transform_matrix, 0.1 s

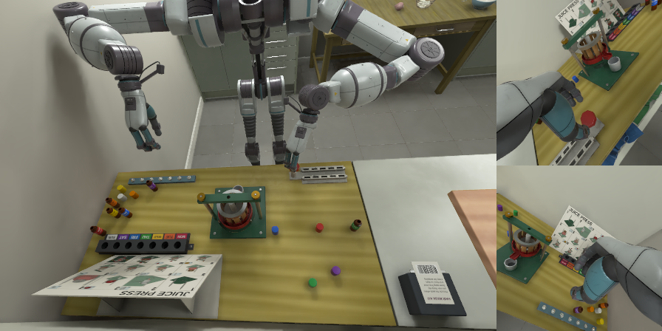R 539 -352 346, 0 0 -100, 100 -2 0, 40, tips 21 28 153, 34 89 155, 9 88 154. L 511 138 138, 1 0 -100, -92 38 -1, 59, tips 21 -18 153, 34 -98 155, 9 -98 155. Base. Camera 1045 54 899, -55 -12 -82, -2 99 -13
right matrix: 0.019 1.000 -0.004 0.539 1.000 -0.019 0.002 -0.352 0.002 -0.004 -1.000 0.346; gripper: 0.040; thumb: 0.021 0.028 0.153; index: 0.034 0.089 0.155; middle: 0.009 0.088 0.154
left matrix: -0.385 -0.923 0.007 0.511 -0.923 0.385 0.003 0.138 -0.006 -0.005 -1.000 0.138; gripper: 0.059; thumb: 0.021 -0.018 0.153; index: 0.034 -0.098 0.155; middle: 0.009 -0.098 0.155
base: 0.000 0.000 0.000

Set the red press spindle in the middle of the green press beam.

right gripper: 0.041; index: 0.034 0.088 0.154
left matrix: -0.385 -0.923 0.007 0.511 -0.923 0.385 0.003 0.138 -0.006 -0.005 -1.000 0.130; middle: 0.009 -0.097 0.155
